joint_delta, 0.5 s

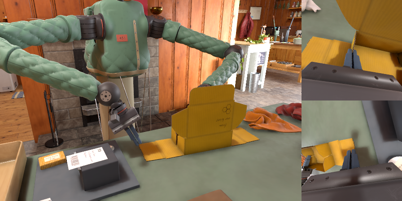R joints 85 59 -110 113 -110 40 -102, 738 -247 64, 34 36 -87, -21 -87 -44, 2. L joints 65 46 -94 111 9 -54 81, 815 127 43, 79 -19 -58, -23 -97 0, 3. Torso joints 683. Base. Camera 1364 -546 470, -82 47 -33, 50 87 -1

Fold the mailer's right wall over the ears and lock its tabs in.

R499500500501499499502498 L500500500500500499500497 B500500500
